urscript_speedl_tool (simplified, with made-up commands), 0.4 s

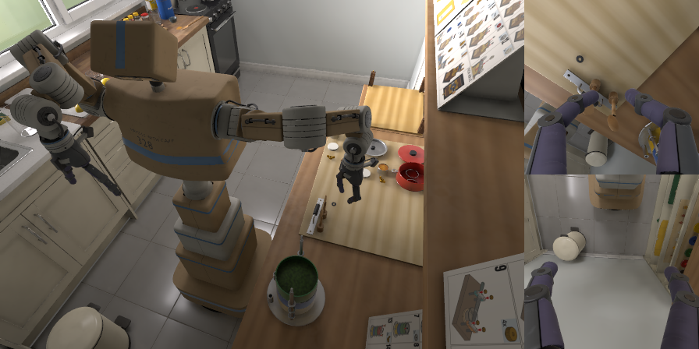R -488 566 502, 0 100 1, 95 0 -32, 126, tips 0 -74 146, 0 74 147. L 223 786 605, 0 100 1, 36 0 -93, 31, tips 0 24 146, 0 -23 146. Base. Camera 957, -5 74 67, 100 7 0

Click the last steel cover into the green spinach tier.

right: speedl(in_tool([0.005, 0.001, -0.001, 0.00, -0.01, 0.00]), a=5)
right: rq_move(0)
right: set_thumb([0.000, 0.000, 0.000])
right: set_index([0.000, 0.000, 0.000])
left: speedl(in_tool([0.003, -0.003, 0.000, 0.00, 0.00, 0.00]), a=5)
left: rq_move(191)
left: set_thumb([0.000, 0.000, 0.000])
left: set_index([0.000, 0.000, 0.000])
set_base([-0.169, 0.032, 0.000])
